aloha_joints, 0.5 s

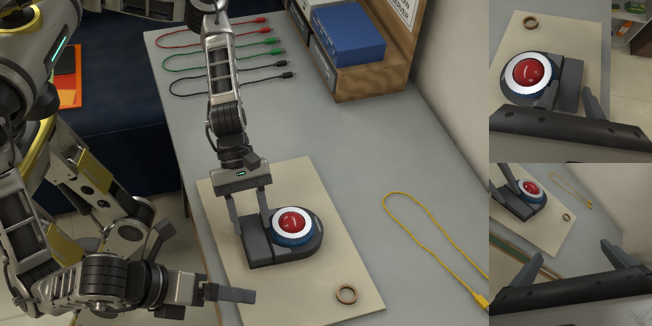R joints 22 26 30 110 55 -97 97, 493 -382 169, 75 34 -57, 67 -34 67, 110. L joints 81 6 -98 80 -111 41 13, 503 -150 50, 31 -57 -76, -92 -39 -9, 46. Torso joints 359. Base. Camera 603 -904 1055, -10 67 -74, 99 16 1
[1.418, 0.112, -1.715, 1.396, -1.936, 0.709, 0.230, 0.42, 0.384, 0.460, 0.524, 1.916, 0.961, -1.690, 1.687, 1.00, 0.359, 0.000, 0.000, 0.000]

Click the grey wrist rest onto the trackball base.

[1.423, 0.060, -1.668, 1.301, -1.824, 0.746, 0.196, 0.19, 0.384, 0.460, 0.524, 1.916, 0.961, -1.690, 1.687, 1.00, 0.359, 0.000, 0.000, 0.000]
